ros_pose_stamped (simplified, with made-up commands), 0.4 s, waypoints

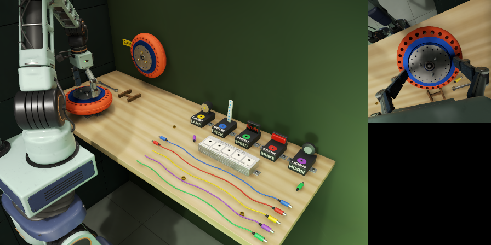R 393 359 983, 0 0 -100, 11 99 0, 132. Base. Camera -281 -752 1621, 65 53 -55, 64 -77 1
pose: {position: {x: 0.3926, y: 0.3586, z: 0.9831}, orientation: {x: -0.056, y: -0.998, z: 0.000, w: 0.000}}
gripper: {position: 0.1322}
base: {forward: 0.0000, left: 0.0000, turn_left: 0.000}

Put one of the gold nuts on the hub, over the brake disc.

pose: {position: {x: 0.4105, y: 0.3110, z: 1.0235}, orientation: {x: -0.079, y: -0.997, z: -0.001, w: -0.002}}
gripper: {position: 0.0705}
base: {forward: -0.0001, left: 0.0000, turn_left: 0.000}
